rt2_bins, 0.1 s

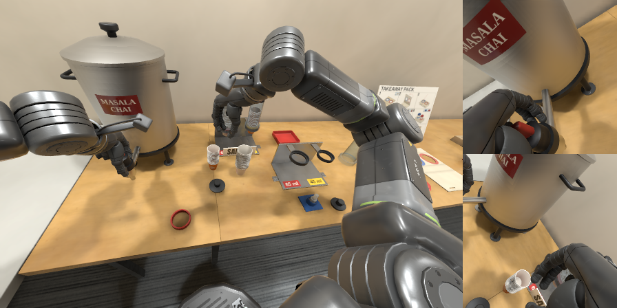R 455 -237 245, 0 1 -100, 99 16 0, 24, tips 15 27 124, 24 66 126, 6 66 125, -10 40 67, -21 39 59. L 533 31 160, 0 1 -100, -99 11 0, 48, tips 15 -15 124, 24 -78 125, 6 -79 126, -10 -40 64, -22 -40 58. Head -32 36. Camera 156 -47 499, 58 -42 -70, -51 -85 9

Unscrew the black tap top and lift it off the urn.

0 128 128 128 128 128 128 192 128 128 128 128 128 128 128 128 128 128 128 128 128 128 128 128 128 128 127 127 94 128 128 128 128 128 128 128 128 128 128 128 128 129 128 128 128 128 128
